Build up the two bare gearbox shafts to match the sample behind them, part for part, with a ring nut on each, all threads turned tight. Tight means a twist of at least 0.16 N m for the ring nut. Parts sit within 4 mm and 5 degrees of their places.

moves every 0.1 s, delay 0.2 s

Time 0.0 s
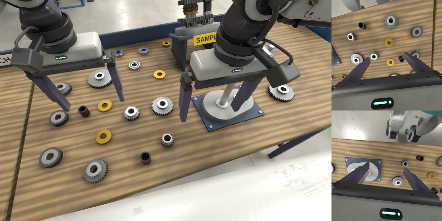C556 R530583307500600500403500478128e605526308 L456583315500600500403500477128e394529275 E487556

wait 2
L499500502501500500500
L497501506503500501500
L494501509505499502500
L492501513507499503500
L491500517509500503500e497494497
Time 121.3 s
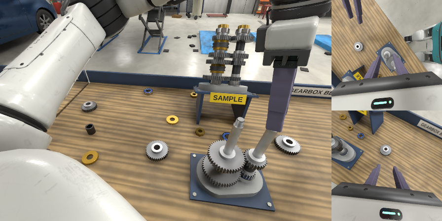C540 R620577303486583554597500525047e623531192 L555549307520597485439500421046e473508335 E540540

L455517519497497497500
L458527517497497497500e445523506
L461534515497497498500
L465539513498497498500
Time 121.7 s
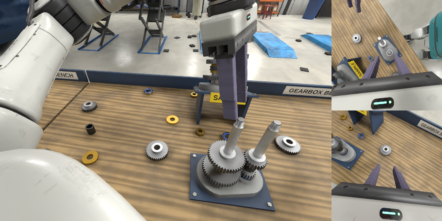C540 R620577303486583554597500525047e623531192 L534553316527595483443501418054e447516340 E540540

L469542513498497498500
L471544512498497497500
L471544512498497497500
L470543512498497497500
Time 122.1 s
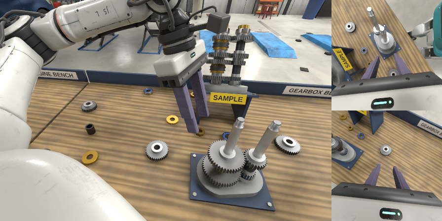C540 R620577303486583554597500525047e623531192 L522569321531593481447500415054e431525339 E540540

L470542512498497497500
L469541513498497497500
L468539513498497497500
L471532511499497498500
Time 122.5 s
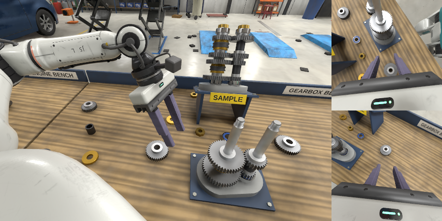C540 R620577303486583554597500525047e623531192 L508587326537591480451500413054e412534331 E540540

L478523509499498499500
L488512505
L496503502500499500500
hold
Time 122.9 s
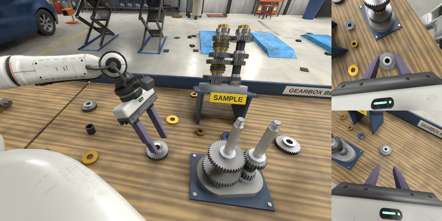C540 R620577303486583554597500525047e623531192 L497600331540589479454500411054e400537321 E540540

hold
hold
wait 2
L500507500
L500514501
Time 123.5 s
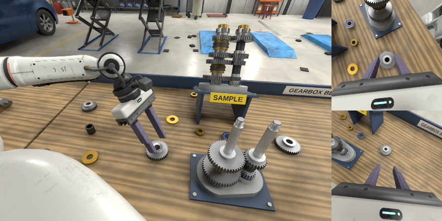C540 R620577303486583554597500525047e623531192 L497600331540589479454500411054e399536320 E540540

L500514501
L500509500
L500505500
hold
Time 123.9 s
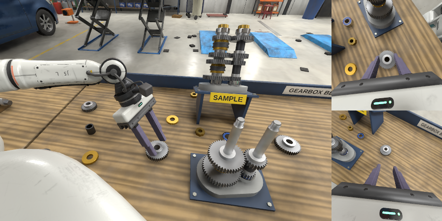C540 R620577303486583554597500525047e623531192 L497604331540589479454500411054e399537321 E540540

hold
L500500500500500500460
L500500500500500500460
L500500500500500500460
L500500500500500500460
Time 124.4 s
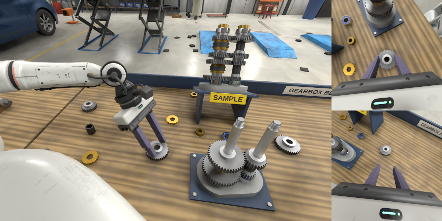C540 R620577303486583554597500525047e623531192 L497606331540589479454500411054e399537321 E540540

L500500500500500500490
L500500500500500500490
L500500500500500500490
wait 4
L500487500
L500474500
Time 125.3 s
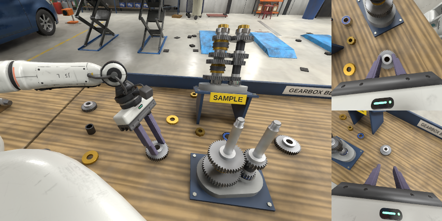C540 R620577303486583554597500525047e623531192 L497606331540589479454500411038e399537321 E540540

L504464499
L507459496
L514456493
L519454491500499499500
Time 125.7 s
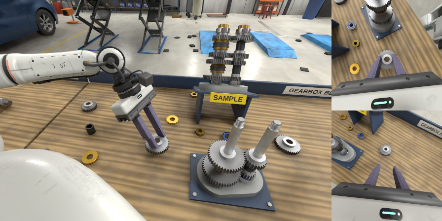C540 R620577303486583554597500525047e623531192 L498592330540589479454500411038e400536321 E540540

L522454489500498499500e520490515
L523454489e522487516
L523454489500499500500e524485517
L522454489500498500500
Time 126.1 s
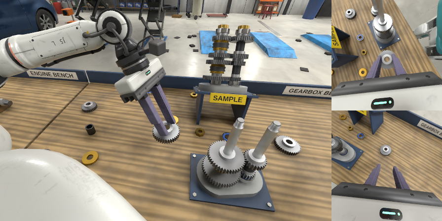C540 R620577303486583554597500525047e623532192 L506576327540589480456500410038e405534326 E540540

L523454488
L525457487500499499500
L531462485500499499500
L536469482500498499500
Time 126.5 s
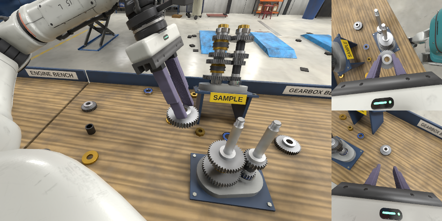C540 R620577303486583554597500525047e623531192 L516556321540589481458500409038e418526333 E540540

L540479479e541479508
L542487478500498499500e540480505
L536494482e534487503
L527499487e524492501
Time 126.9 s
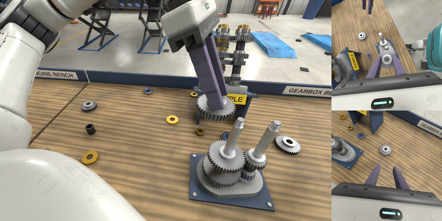C540 R620577303486583554597500525047e623531192 L532545313541589482460500408038e435518338 E540540

L514500493
hold
hold
hold
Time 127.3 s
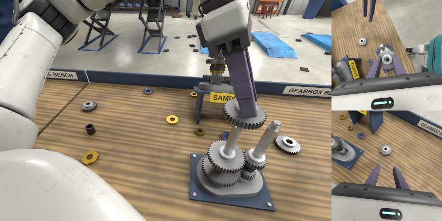C540 R620577303486583554597500525047e623531192 L542544308541589482461500408038e447513339 E540540

hold
L500505500
L500511500
L500514500
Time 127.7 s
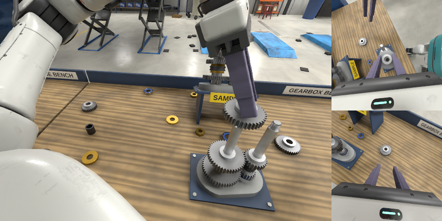C540 R620577303486583554597500525047e623531192 L542545308542589482461500408038e447513339 E540540

L500514500
L500514500
L499517500
L499525500
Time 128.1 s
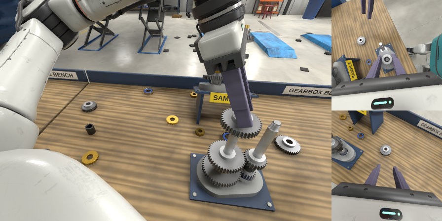C540 R620577303486583554597500525047e623531192 L542552308542589482461500408038e445517340 E540540

L499531500
L500534500
L500533500
L500526500e496508501
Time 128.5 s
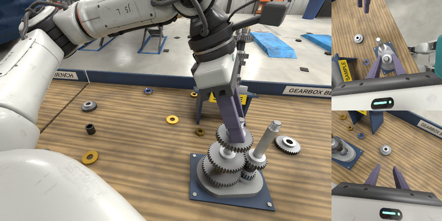C540 R620577303486583554597500525047e623531192 L542565308542589482461500408038e443523341 E540540

L500518500500500500510
L500508500500500500509
hold
hold
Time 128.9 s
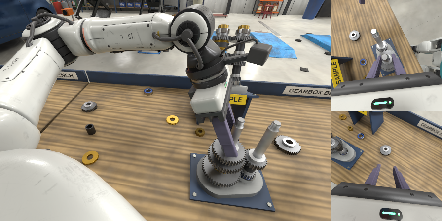C540 R620577303486583554597500525047e623531192 L542574308542589482461500408038e442526341 E540540

hold
hold
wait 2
L487495504
L472490508500501500507
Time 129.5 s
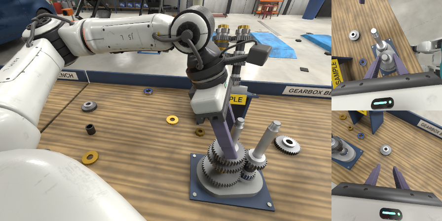C540 R620577303486583554597500525047e623532192 L542574308542589482461500408047e442526341 E540540

L460490508500503499500
L453494506499504498500
L449502501498506498500
L449508497498508498500
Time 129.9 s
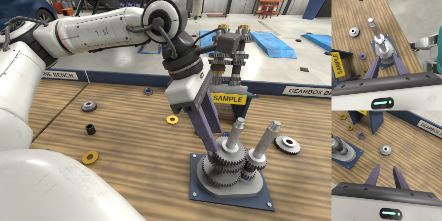C540 R620577303486583554597500525047e623532192 L526571312543588481458501409054e425528337 E540540

L450512494498509498500
L450514493498509498500
L450515493498509498500
L450514493498509498500
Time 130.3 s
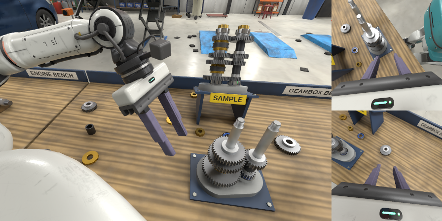C540 R620577303486583554597500525047e623532192 L507574310544586474449501414054e407533327 E540540

Re500499500 L449514492498509498500e464509452
L449514492498509498500e471510451
L450514493497509498500
L450514494497509499500
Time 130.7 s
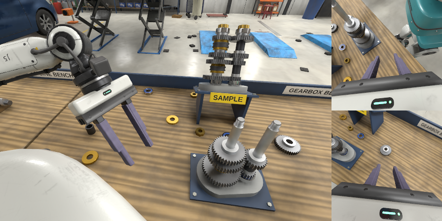C540 R620577303486583554597500525047e623531192 L485580307544583466438501422054e388536307 E540540

L449515493497509499500
L449515493498509499500
L449515494498509499500e493504467
L450517494497509499500e496504474
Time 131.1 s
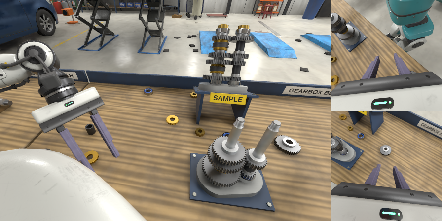C540 R620577303486583554597500525047e623531192 L463586304542580457428501430054e379539286 E540540

L451520494497509499500
L453522494497509499500e498488485
L462521496498508500500e500480496
L472517497498506501500e500481501
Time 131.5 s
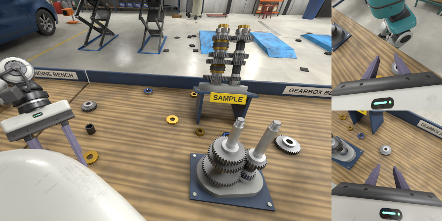C540 R620577303486583554597500525047e623531192 L442594301539577449420501440054e376540272 E540540

L485509498499504501500e500489501
L495503500
hold
hold
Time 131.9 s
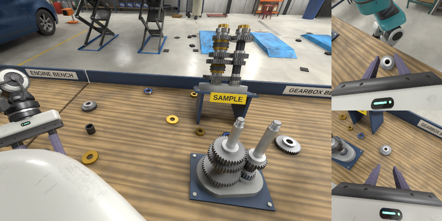C540 R620577303486583554597500525047e623531192 L432599300536575445416500446054e376533271 E540540

hold
L499507501
L499514502
L500514502
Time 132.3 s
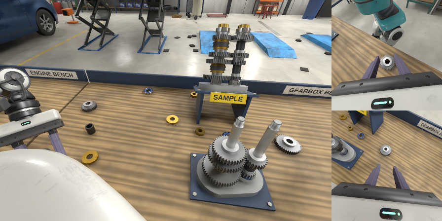C540 R620576303486583554597500525047e623531192 L432599300535575445416500446054e376533271 E540540

L500509501
L500505500
hold
hold
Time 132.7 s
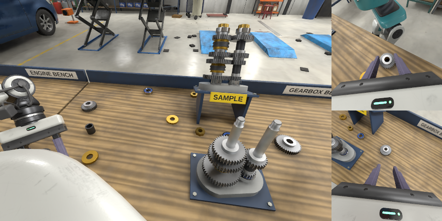C540 R620577303486583554597500525047e623531192 L432604301535575444416500446054e376533273 E540540

L500500500500500500460
L500500500500500500460
L500500500500500500460
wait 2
L500499500500500500463
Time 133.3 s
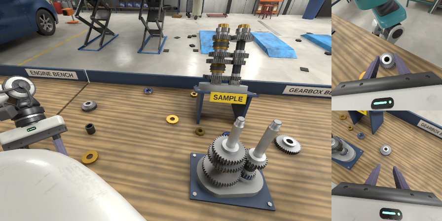C540 R620577303486583554597500525047e623531192 L432605301535575445416500446038e376533273 E540540

hold
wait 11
L500486500
L502472500500499500500
L508466500500498500500
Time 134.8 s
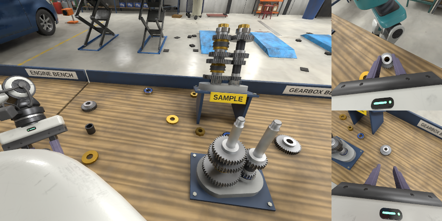C540 R620577303486583554597500525047e623531192 L432604301535575445416500446038e376533273 E540540

L517465501499496500500e500500500
L530467502499494499500
L542470502500492499500
L546472502500491499500
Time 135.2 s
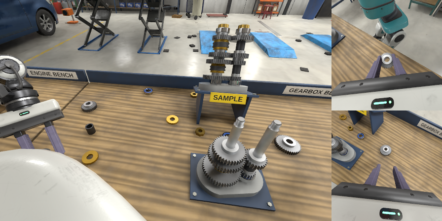C540 R620577303486583554597500525047e623531192 L439588301538576447419500441038e376532272 E540540

L547472502499490499500
L547472502499490499500
L547473502500490499500
L547472503500490499500
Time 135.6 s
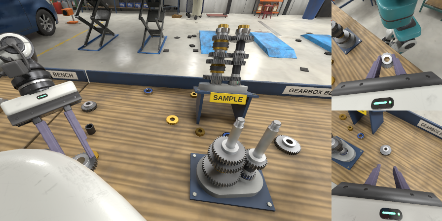C540 R620577303486583554597500525047e623531192 L457578302544576452427500432038e377532277 E540540

L547472503499490499500e510504535
L547472503499490499500
L547472503500491499500
L547472502500491499500
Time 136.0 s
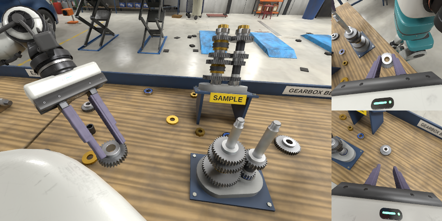C540 R620577303486583554597500525047e623531192 L477567303550576459437499422038e380532290 E540540

L547472503500490498500
L547472504500490498500
L547472503499490499500
L548475503499490499500
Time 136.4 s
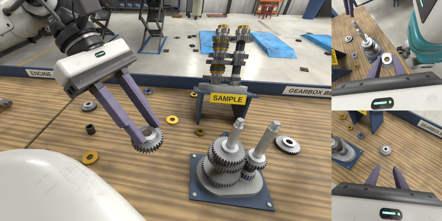C540 R620577303487583554597500525047e623531192 L500554304556576468450500413038e394533315 E540540

L549478503500490499500
L551483502500490499500
L552487502500490499500e551488526
L553493503500490499500
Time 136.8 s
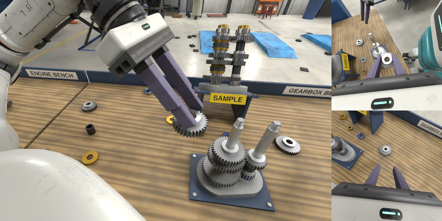C540 R620577303487583554597500525047e623531192 L521545305560576476463500407038e418532334 E540540

L553497504500490499500
L553500504500490499500
L551500504500490499500
L542500503500492499500
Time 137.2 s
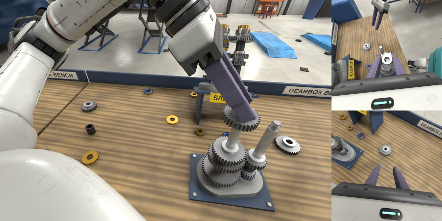C540 R620577303487583554597500525047e623531192 L542543305563576484475500403038e435528340 E540540

L531500503500494499500
L516500503
L505499503
L499499502501499499500
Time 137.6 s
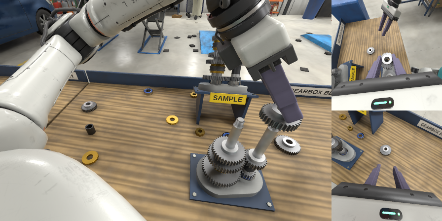C540 R620577303486583554597500525047e623531192 L558544306564576490486499401038e453524342 E540540

hold
hold
hold
hold
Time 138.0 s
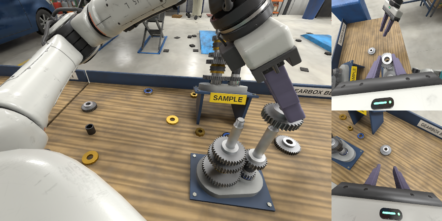C540 R620577303486583554597500525047e623531192 L559544306565576491487500401038e453524342 E540540

L500499500
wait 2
L500506500
L500512500
L500514500
L499514500
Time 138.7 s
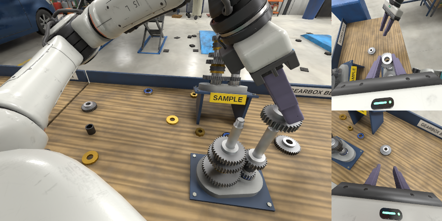C540 R620577303486583554597500525047e623531192 L559546307565576492487500401038e453525342 E540540

L499516500
L500518500
L500525500
L500531500
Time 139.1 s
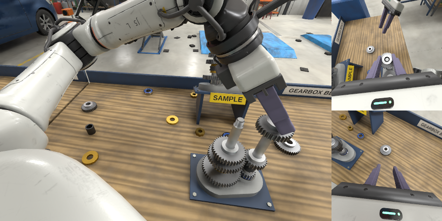C540 R620577303486583554597500525047e623531192 L559554307565576491487500401038e451529342 E540540

L499535500
L499534500e492513501
L500526500
L500518500500501500510
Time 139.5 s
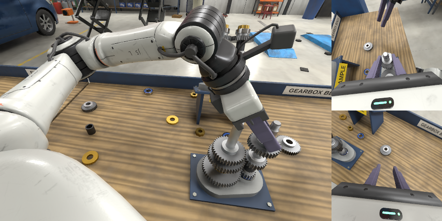C540 R620577303486583554597500525047e623531192 L559567307565575492487500401038e449535343 E540540

L500509500500500500508
hold
hold
hold
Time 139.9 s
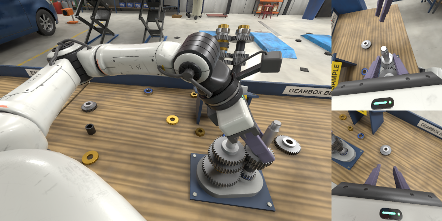C540 R620577303486583554597500525047e623531192 L559573307565575491487500401048e448538342 E540540

hold
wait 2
L485493502
L470487504500501501521
L458484505
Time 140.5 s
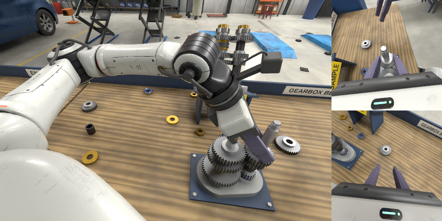C540 R620577303486583554597500525047e622531192 L556572307565576492487500401046e445538342 E540540

L452483506500501502500
L448485507500501503500
L447489508500501504500
L448496514500501505500
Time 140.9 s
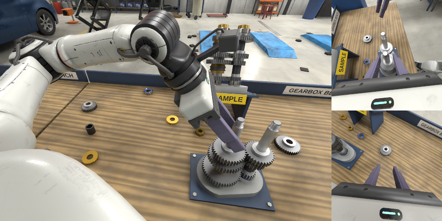C540 R620577303486583554597500525047e623531192 L540566309564576491486500401053e431536339 E540540

L452503522500502505500
L463513532500502505500
L475522541501502505500
L487528545501502505500
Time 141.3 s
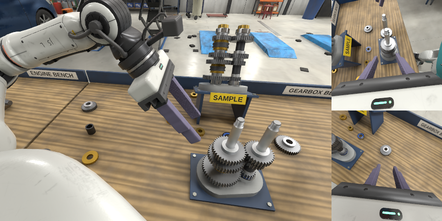C540 R620577303486583554597500525047e623531192 L518565317559580491484500401067e409535329 E540540

L494530546501501505500
L497531546501501505500
L498532546501501504500
L498533545501500504500e513504510
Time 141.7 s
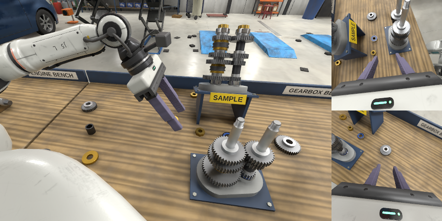C540 R620577303486583554597500525047e623531192 L513577336553584490481500402067e405537326 E540540

L498533544502500504500
L498533543502501504500
L498534541501501504500
L498530534501500503500
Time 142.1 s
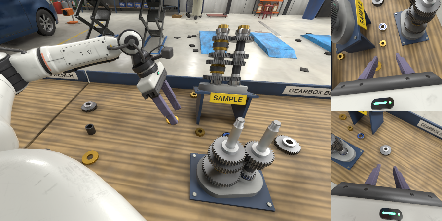C540 R620577303487583554597500525047e623531192 L512592356548587489479499402067e411539330 E540540

L499524524502500502500
L500513513
hold
hold
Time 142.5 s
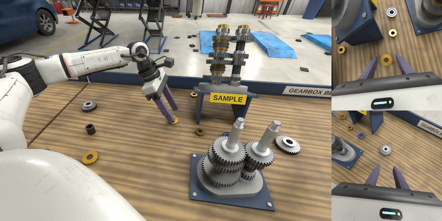C540 R620577303486583554597500525047e623531192 L511604369544589489478499402067e418543334 E540540

hold
hold
L500507501
L500513501
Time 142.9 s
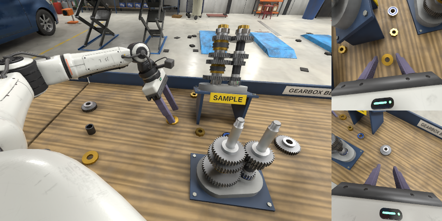C540 R620577303486583554597500525047e623531192 L511604369544589490478500402067e419543334 E540540

L500514501
L500509501
L499505500
hold
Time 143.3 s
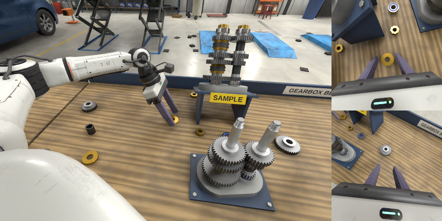C540 R620577303486583554597500525047e623531192 L511608370544589490478500402067e419544334 E540540

hold
L500500500500500500460
L500500500500500500460
L500500500500500500460
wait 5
L500500500500500500460
